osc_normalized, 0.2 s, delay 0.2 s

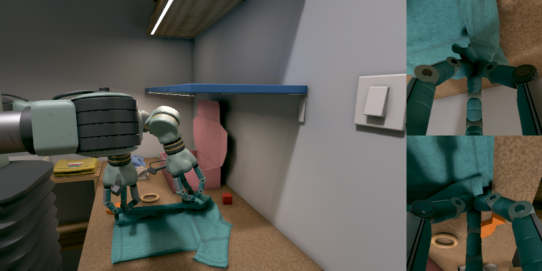R 398 81 50, 0 17 -99, -85 52 9, 1, tips 0 -10 144, 7 3 143, -8 4 143. L 604 78 74, 34 -1 -94, -24 97 -10, 3, tips 0 10 144, 8 -4 143, -8 -5 144. Base. Camera 465 -637 385, 23 96 -17, 97 -23 1

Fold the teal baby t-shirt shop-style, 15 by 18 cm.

[0.002, -0.040, -0.032, 0.066, -0.001, -0.001, 0.85, 0.000, 0.000, 0.000, 0.000, 0.000, 0.000, 0.000, 0.000, 0.000, 0.001, -0.072, -0.043, -0.005, 0.070, 0.030, 0.87, 0.000, 0.000, 0.000, 0.000, 0.000, 0.000, 0.000, 0.000, 0.000, 0.000, 0.000, 0.000]
